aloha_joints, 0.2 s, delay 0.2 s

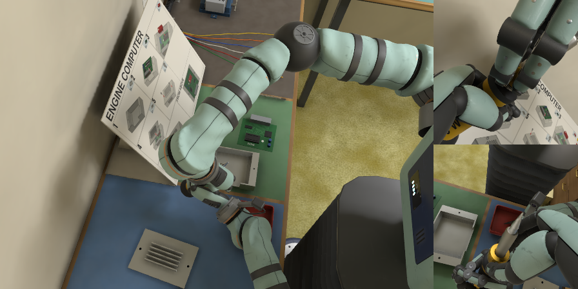R joints 104 24 -87 68 156 -124 -47, 483 -42 995, 28 -44 -86, -88 25 -41, 24, tips 13 20 104, 17 56 105, 4 57 105. L joints 36 17 -55 89 88 37 12, 520 -85 959, 34 -92 20, -92 -37 -14, 0, tips 12 -42 99, 17 -32 101, 3 -37 102. Torso joints 249. Base. Camera 458 321 1736, 3 -51 -86, -98 -17 6
[0.634, 0.289, -0.953, 1.558, 1.537, 0.648, 0.210, 0.00, 0.012, -0.042, 0.099, 0.017, -0.032, 0.101, 0.003, -0.037, 0.102, 1.809, 0.422, -1.519, 1.183, 2.730, -2.156, -0.827, 0.30, 0.013, 0.020, 0.104, 0.017, 0.056, 0.105, 0.004, 0.057, 0.105, 0.249, 0.000, 0.000, 0.000]

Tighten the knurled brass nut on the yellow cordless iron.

[0.635, 0.289, -0.952, 1.558, 1.544, 0.645, 0.203, 0.00, 0.026, -0.068, 0.081, 0.014, -0.010, 0.083, 0.005, -0.028, 0.096, 1.800, 0.436, -1.509, 1.187, 2.723, -2.125, -0.800, 0.07, 0.014, 0.034, 0.101, 0.017, 0.048, 0.103, 0.004, 0.054, 0.104, 0.249, 0.000, 0.000, 0.000]
